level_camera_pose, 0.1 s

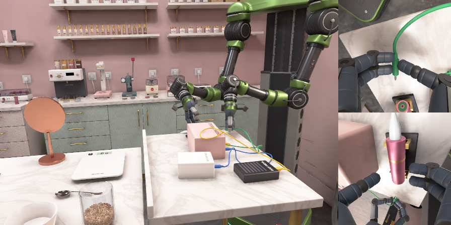R 119 342 1104, 28 91 -31, -19 37 91, 44, tips 0 -31 130, 12 30 131, -12 30 131. L 288 375 1113, 1 100 5, -21 5 -98, 5, tips 0 13 128, 12 -9 130, -12 -9 130. Base. Camera 401, -1 24 97, 100 3 0
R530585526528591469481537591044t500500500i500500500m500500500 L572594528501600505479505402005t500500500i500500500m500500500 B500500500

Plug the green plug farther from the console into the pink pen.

L565593535501600505496505400000t500497498i500502498m500503498
